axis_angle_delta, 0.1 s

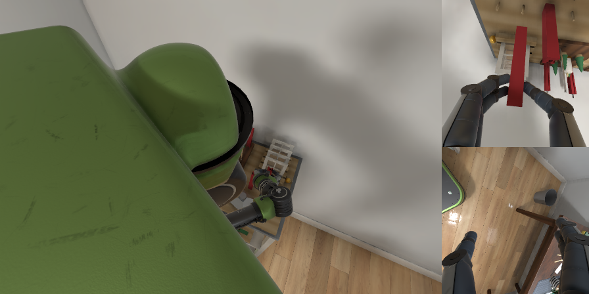R 339 -317 110, 40 -15 -90, 85 -31 43, 126, tips 0 -75 146, 12 74 147, -12 74 147. L 408 374 219, 59 48 -65, -66 75 -4, 17, tips 0 18 145, 12 -16 146, -12 -16 146. Base. Head 68 55. Camera 59 67 998, 22 54 -81, 93 -38 0

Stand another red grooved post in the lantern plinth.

right position: 0.0 0.0 0.0; index: 0.0 0.0 0.0; middle: 0.0 0.0 0.0
left position: -0.5 1.9 7.0; rotation: -0.60 -0.79 -0.10 0.5; gripper: 0.2; thumb: 0.0 -1.0 -0.3; index: 0.0 0.9 -0.3; middle: 0.0 0.9 -0.3
base: 0.0 0.0 0.0
